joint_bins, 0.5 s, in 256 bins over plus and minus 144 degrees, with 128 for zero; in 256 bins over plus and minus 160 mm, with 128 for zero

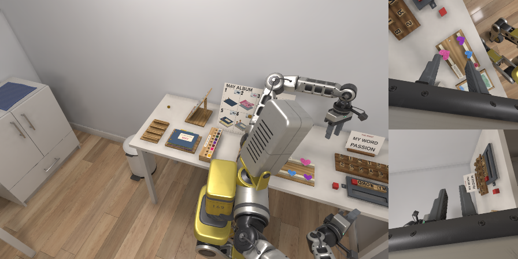R joints 129 43 -138 142 -21 -51 -147, 432 -40 231, 76 65 -7, 3 -13 -99, 23. L joints -17 131 33 92 -43 90 -32, 406 310 302, 5 -17 -98, -82 -58 6, 46. Torso joints 317. Base. Camera -69 -530 1079, -14 70 -70, 98 18 -2

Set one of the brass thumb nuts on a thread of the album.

128 128 128 128 128 128 128 53 129 125 117 113 120 141 121 107 128 128 128 128
